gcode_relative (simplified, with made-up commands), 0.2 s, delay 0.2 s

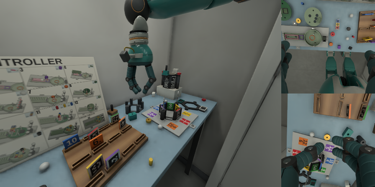R 421 -284 178, -2 -4 -100, 95 32 -3, 13, tips 0 -16 145, 12 15 147, -12 14 147. L 415 143 321, 0 0 -100, 0 -100 0, 126, tips 0 75 145, 12 -74 147, -12 -74 147. Base. Head -42 21. Camera 177 -62 289, 69 -63 -36, -67 -74 0

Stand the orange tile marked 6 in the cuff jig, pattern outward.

T1 G91 G1 X1.4 Y22.3 Z-0.6 A0.7 B0.2 C22.1 S13.0
